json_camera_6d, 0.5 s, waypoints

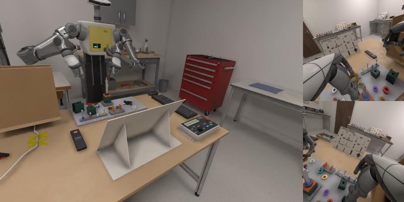R -450 -150 955, 11 83 55, 60 38 -70, 22, tips 15 24 122, 17 78 124, 7 47 80, -11 43 71. L -303 -177 1076, -41 89 20, -49 -40 78, 15, tips 16 -29 122, 18 -72 123, 7 -48 68, -11 -46 60. Base. Camera 557, 10 -90 -42
{"right": {"position": [-0.450, -0.150, 0.955], "rotation": [0.788, -0.413, 0.456, 0.605, 0.384, -0.698], "gripper": 0.022, "thumb": [0.015, 0.024, 0.122], "index": [0.017, 0.078, 0.124], "middle": [0.007, 0.047, 0.080], "ring": [-0.011, 0.043, 0.071]}, "left": {"position": [-0.303, -0.177, 1.076], "rotation": [-0.770, -0.221, -0.598, -0.486, -0.404, 0.775], "gripper": 0.015, "thumb": [0.016, -0.029, 0.122], "index": [0.018, -0.072, 0.123], "middle": [0.007, -0.048, 0.068], "ring": [-0.011, -0.046, 0.060]}, "base": [0.000, 0.000, 0.000]}

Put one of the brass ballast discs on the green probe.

{"right": {"position": [-0.450, -0.150, 0.955], "rotation": [0.788, -0.413, 0.456, 0.605, 0.384, -0.698], "gripper": 0.022, "thumb": [0.016, 0.024, 0.122], "index": [0.017, 0.078, 0.124], "middle": [0.007, 0.047, 0.080], "ring": [-0.011, 0.043, 0.071]}, "left": {"position": [-0.329, -0.185, 1.073], "rotation": [-0.785, -0.232, -0.575, -0.457, -0.409, 0.790], "gripper": 0.000, "thumb": [0.017, -0.037, 0.120], "index": [0.019, -0.064, 0.120], "middle": [0.007, -0.049, 0.068], "ring": [-0.011, -0.045, 0.061]}, "base": [0.000, 0.000, 0.000]}
